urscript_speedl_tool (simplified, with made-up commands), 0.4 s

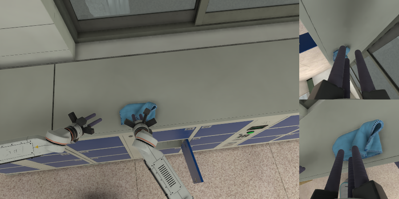R -67 1085 340, -18 72 67, 88 -18 44, 26. L -264 1071 329, 46 67 58, -47 -37 80, 30. Camera 2153, 0 93 37, 100 0 0

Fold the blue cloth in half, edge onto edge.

right: speedl(in_tool([0.003, -0.021, -0.012, -0.60, -0.17, 0.30]), a=5)
right: rq_move(192)
left: speedl(in_tool([0.001, 0.000, -0.001, 0.00, 0.00, 0.00]), a=5)
left: rq_move(189)
